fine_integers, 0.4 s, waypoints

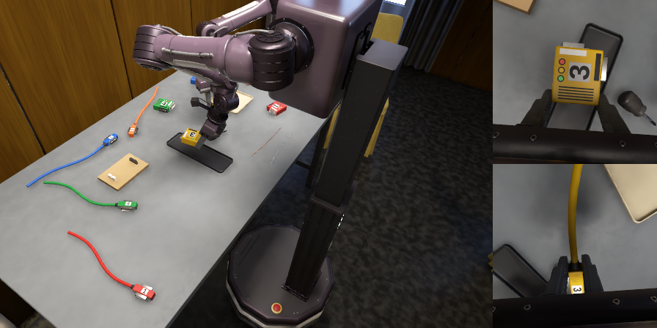R 464 -98 108, -5 3 -100, -51 -86 0, 18. L 383 80 90, 41 13 -90, 28 -96 -1, 59. Base. Camera -207 816 930, 33 -61 -71, -85 -53 6
46363,-9782,10821,-30106,8279,939,1810,38297,7960,9050,-29708,-4235,-6651,5917,0,0,0

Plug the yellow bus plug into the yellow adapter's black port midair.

50042,-8562,10928,-31030,4383,785,48,43171,2650,9730,-30825,2921,-7361,4940,28,45,1
